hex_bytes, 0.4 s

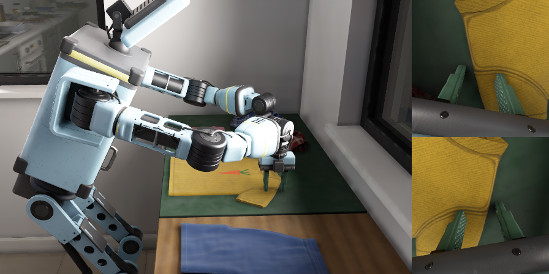R 228 719 1315, -2 100 0, 100 2 5, 45. L 216 718 1575, 1 100 0, -100 1 -5, 45. Base. Camera 1533, 0 38 93, 100 0 0

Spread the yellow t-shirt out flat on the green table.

80080282F8008008009748037FC835800800800974800800800
